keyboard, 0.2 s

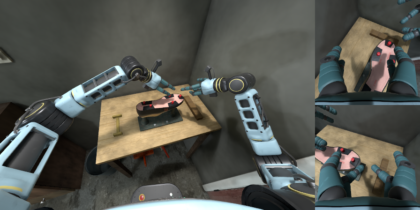R 189 365 445, -50 60 62, 78 0 62, 112, tips 19 -66 131, 19 66 131, -19 17 131, -19 -16 131. L 24 356 453, 52 71 47, 67 0 -74, 112, tips 19 67 131, 19 -66 131, -19 -66 131, -19 59 134. Base. Head -5 49. Camera 598, 0 75 66, 100 0 0

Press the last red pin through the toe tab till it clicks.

R> d1 x1 L> a38 r4 s19 i2 l2 ring 0 1 -1
